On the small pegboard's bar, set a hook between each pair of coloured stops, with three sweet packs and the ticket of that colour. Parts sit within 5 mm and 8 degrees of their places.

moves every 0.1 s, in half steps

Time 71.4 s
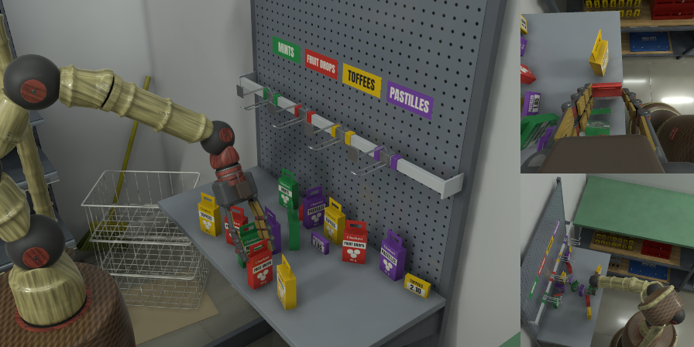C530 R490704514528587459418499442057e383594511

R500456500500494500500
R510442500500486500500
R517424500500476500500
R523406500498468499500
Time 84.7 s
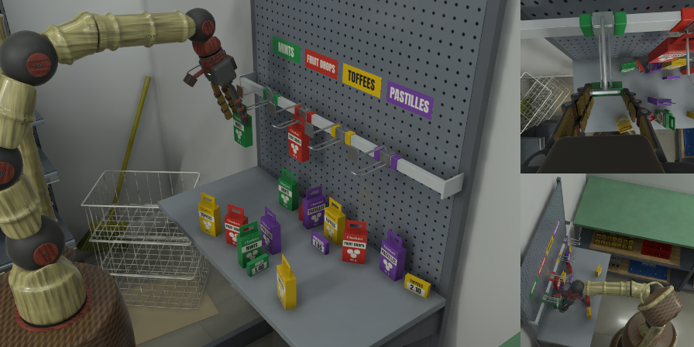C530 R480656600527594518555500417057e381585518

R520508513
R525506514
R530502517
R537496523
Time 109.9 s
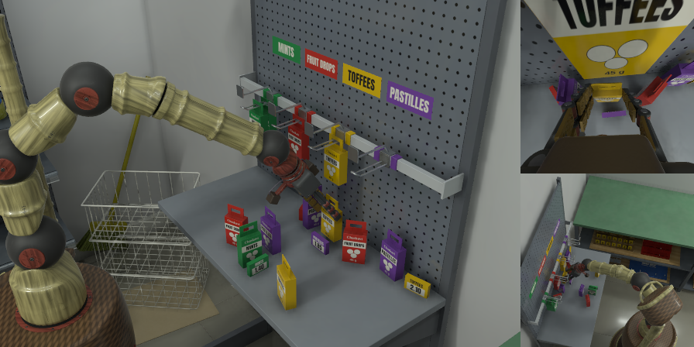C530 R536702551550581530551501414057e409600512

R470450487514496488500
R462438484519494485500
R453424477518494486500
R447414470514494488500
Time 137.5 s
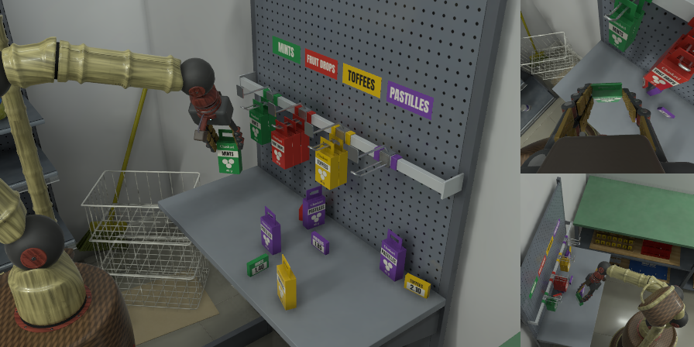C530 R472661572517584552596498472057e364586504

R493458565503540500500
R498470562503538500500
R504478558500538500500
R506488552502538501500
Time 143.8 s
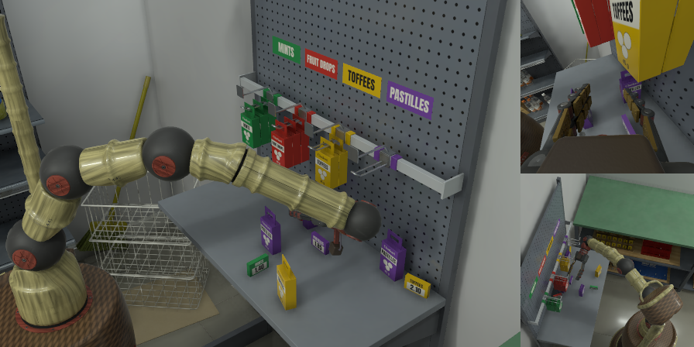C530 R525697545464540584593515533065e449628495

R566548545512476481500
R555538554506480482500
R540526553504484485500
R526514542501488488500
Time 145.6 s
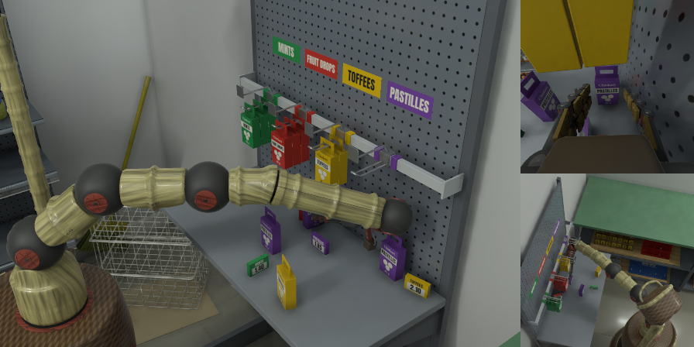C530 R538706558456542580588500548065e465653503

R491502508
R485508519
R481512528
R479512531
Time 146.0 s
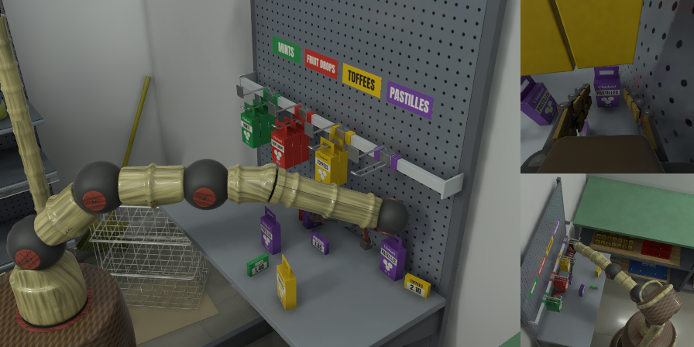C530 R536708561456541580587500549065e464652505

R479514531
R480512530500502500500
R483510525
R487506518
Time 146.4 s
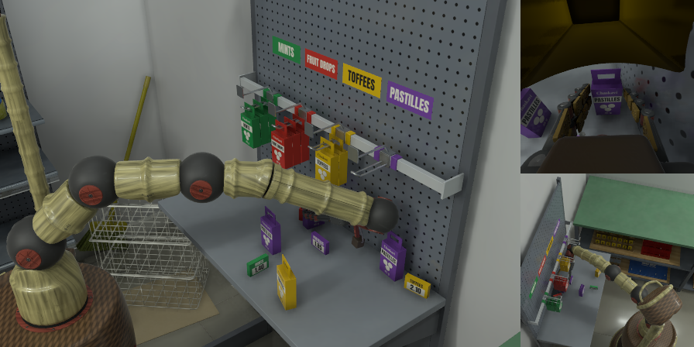C530 R532711568456541580588500548065e462650508

R491502508
hold
hold
R498496496500500500490
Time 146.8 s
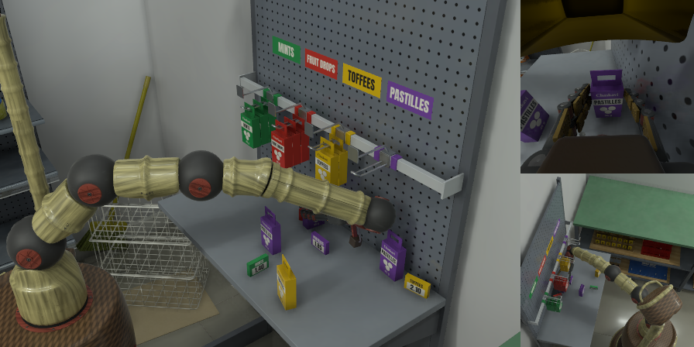C530 R532712569457541580588500548065e462649508

hold
hold
hold
hold
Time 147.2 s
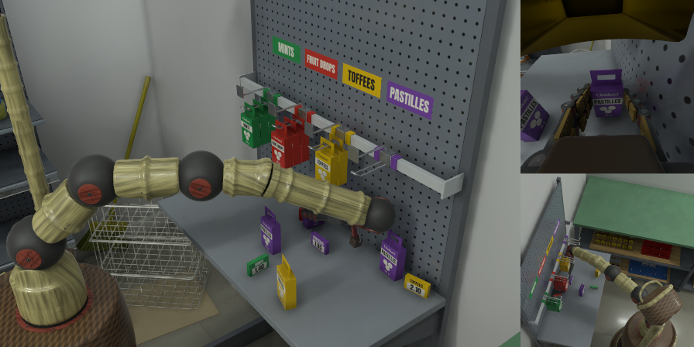C530 R532712569456541580588500548058e462649508

hold
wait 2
R503490490
R509484479
R507480475
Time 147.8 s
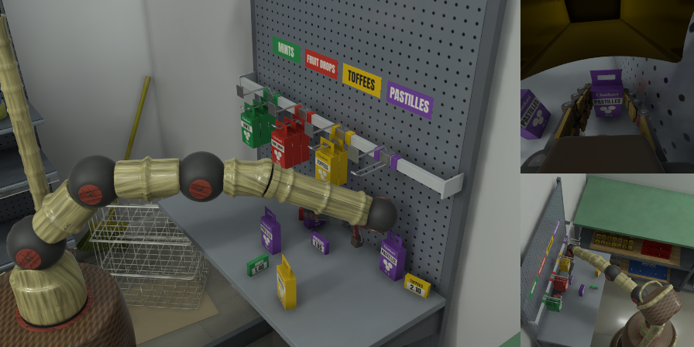C530 R533711567457542580588500548057e462650507

R498482476503502500500
R486478472510504500500
R476472459516508502500
R462466444524510505500
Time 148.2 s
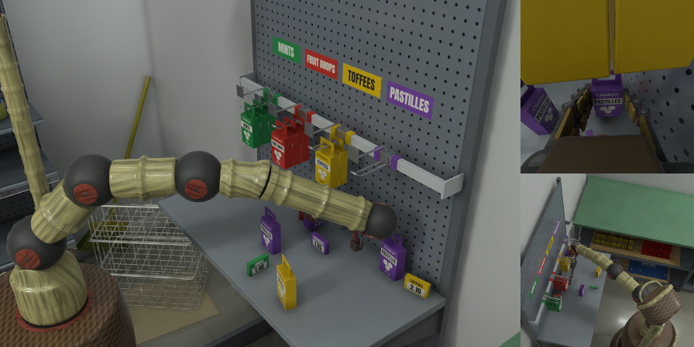C530 R531707561459536584589498545057e460646503

R452462434528514506500
R452462431526516505500
R458458430522516504500
R470450424509520504500
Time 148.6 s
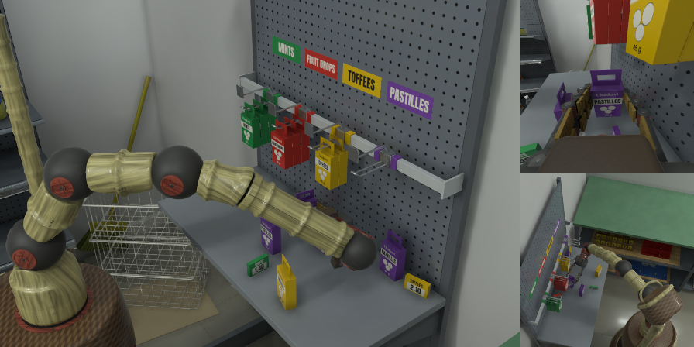C530 R522700547468519593594494533057e451638494

R480444417499528504500
R489440419489532502500
R496446426483532502500
R507450435480532503500
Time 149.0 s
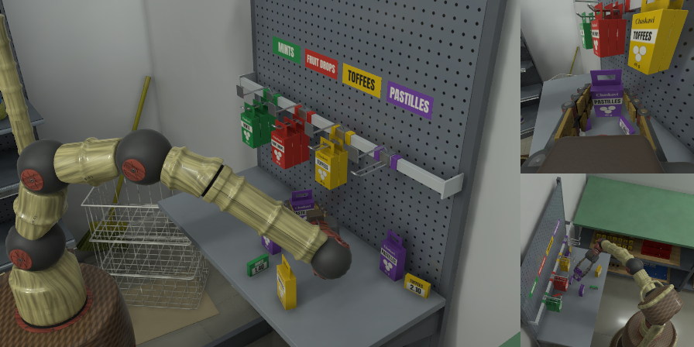C530 R520689531489524597599497512057e437623486

R512454441480534503500
R515454446482534501500
R514454448483534500500
R516456449486536499500
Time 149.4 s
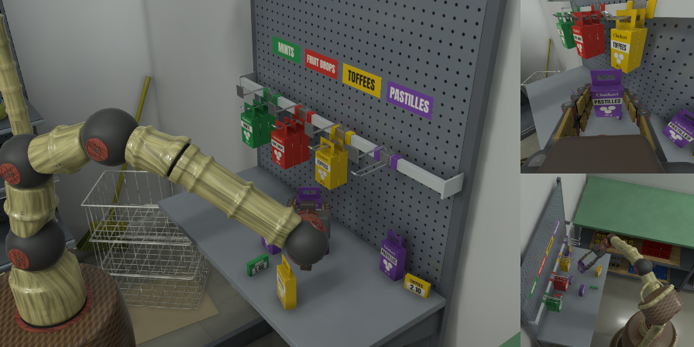C530 R523680520512536593599498488057e424612485

R516456452487538498500
R518458456490538497500
R518458456492538497500
R519460459495538496500
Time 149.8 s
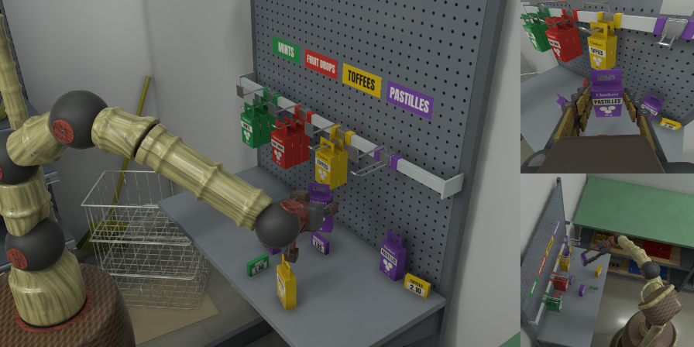C530 R527672510537542583592495462057e411603486

R520458460497538498500
R520460467500540497500
R522460471502540497500
R522464481504540498500
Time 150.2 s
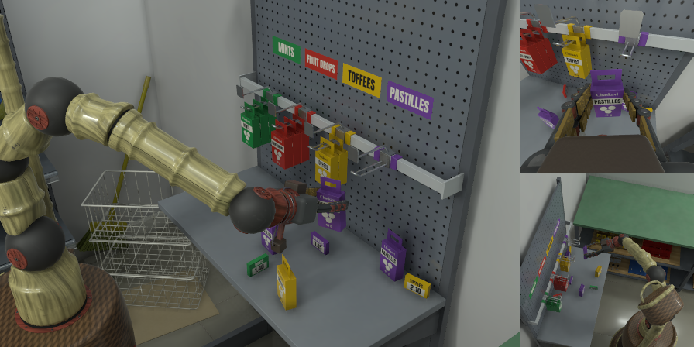C530 R532665503559541569578493438057e400598490

R523466490504538501500
R522474501506534505500
R519480512506528505500
R514488515505520506500
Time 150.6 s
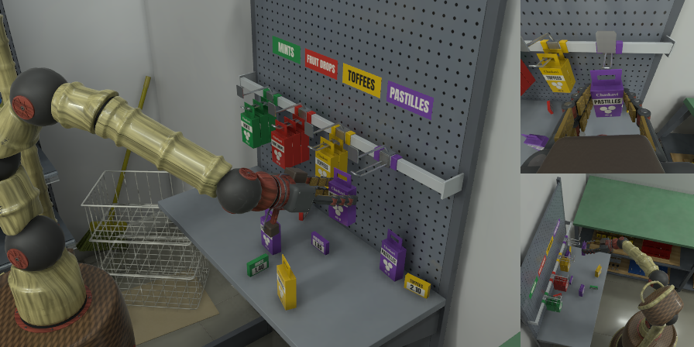C530 R537660502573540555561498421057e393595495

R508490513504512505500
R502494507
Re499510502
hold
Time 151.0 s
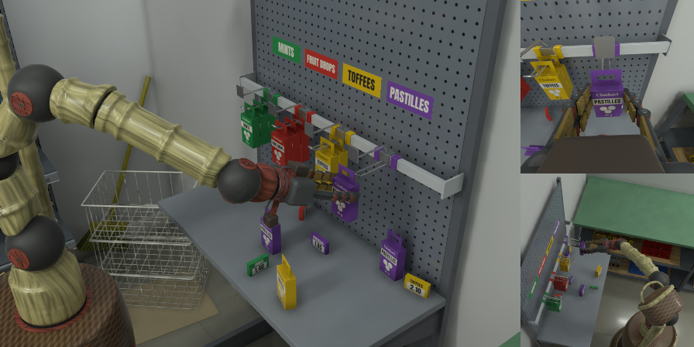C530 R538659504575542551556501417057e391595496

hold
R506498505500502500500
R516502509
R520504513
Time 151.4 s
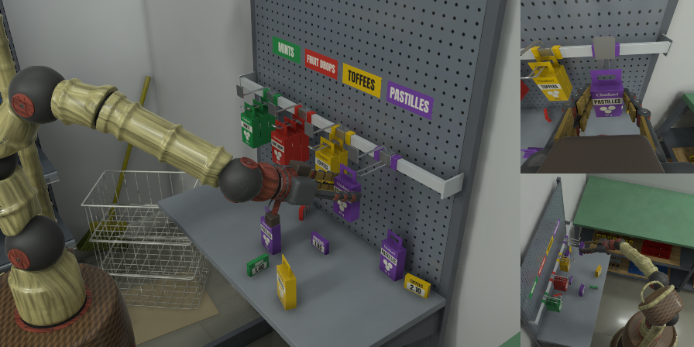C530 R540660505575542551556501417057e392595496

R519506512
R518506513
R519506515498502499500
R522504517
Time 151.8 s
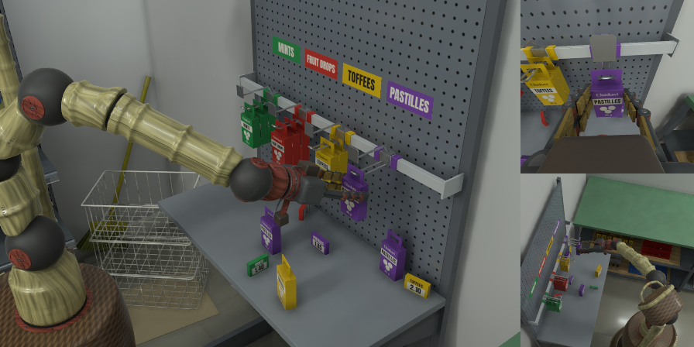C530 R544662508576542550555500417057e396597496

R528504519500500500500
R537498523
R544494528
R541494529
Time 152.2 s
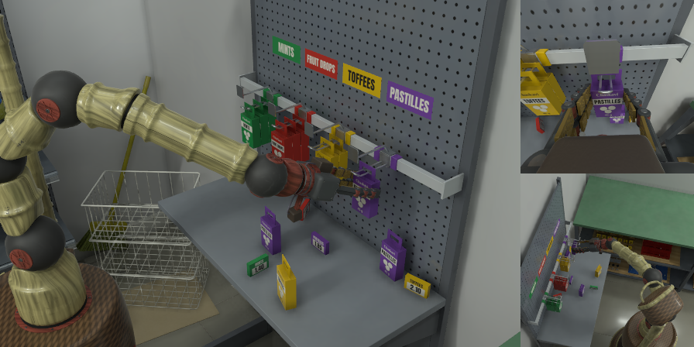C530 R552662513575542550555500417057e402598497

R536494525
R527496518
R517498510
R506498505
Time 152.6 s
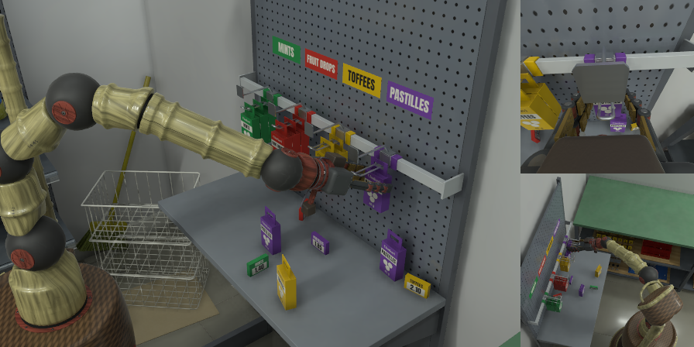C530 R559663518575542550555500417057e408600497

hold
hold
hold
hold
hold
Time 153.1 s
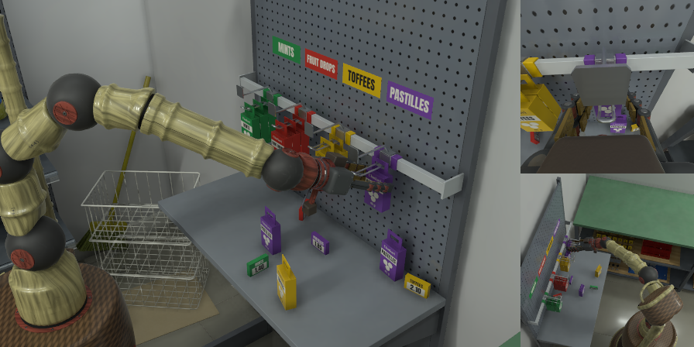C530 R559663518575542550555500417057e408600497

R497498498
hold
R498498499
hold
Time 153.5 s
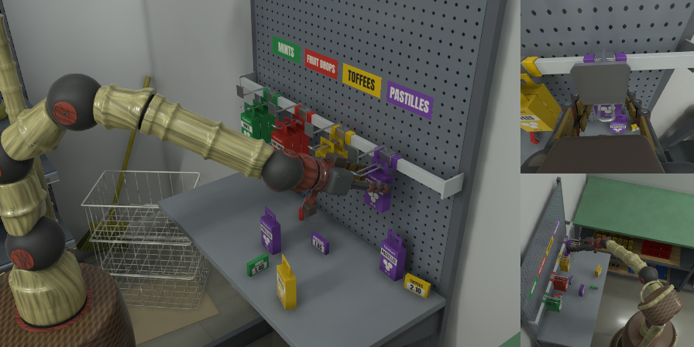C530 R559663518576542550555500417057e408600497

R498496499
hold
R497496498500500500512
hold
hold
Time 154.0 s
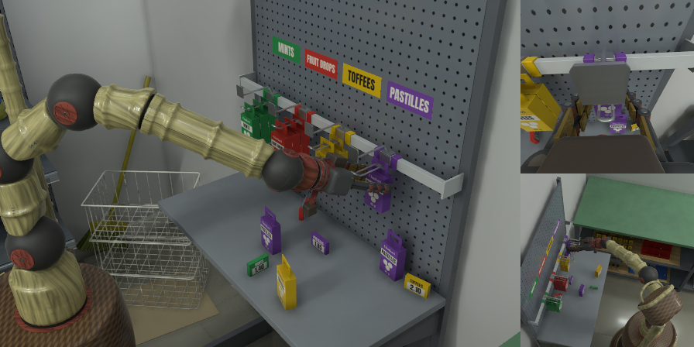C530 R559663518575542550555500417059e408600497

hold
hold
hold
R494494495
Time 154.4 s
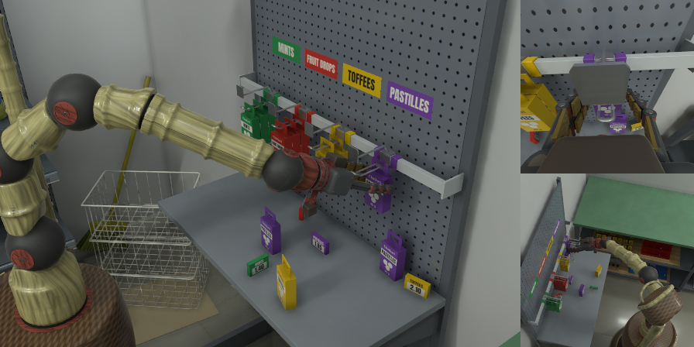C530 R559663518575542550555500417069e408600497

R483488490
R470482483500500500504
R461478475
R457488470499500502500
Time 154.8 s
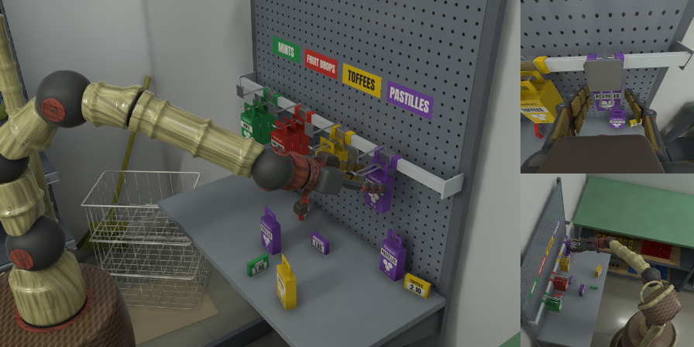C530 R553660514576542550555500417069e403598497

R460506467496502505500
R467530467493502510500
R477556470491504516500
R493574477488504519500
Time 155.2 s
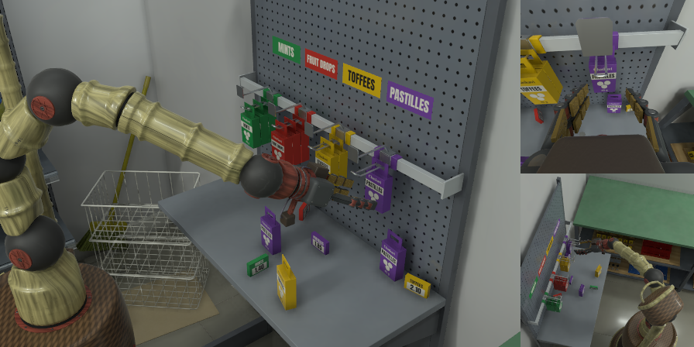C530 R547668508573551546553500415073e400597496

R510586487487504520500
R527588498487504520500
R541588506487506520500
R544578511490506517500
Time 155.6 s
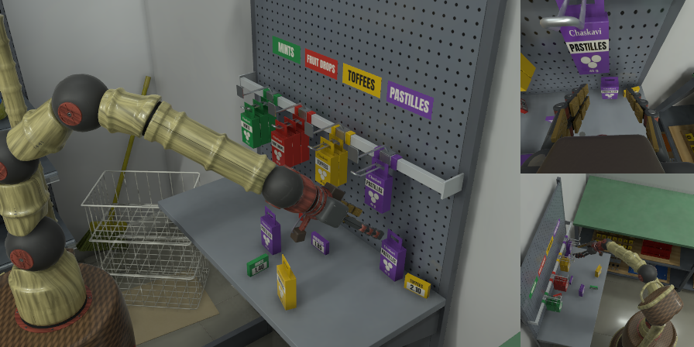C530 R554687508566565539551500414073e411600496

R540564513492504514500
R532546511494502511500
R521528509497502508500
R511514506499502504500
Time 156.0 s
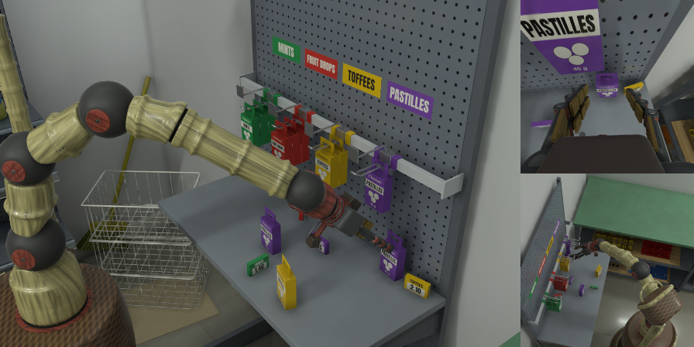C530 R560697510561571535550501413073e422604497

R503504502
hold
hold
R506506502
R514516508
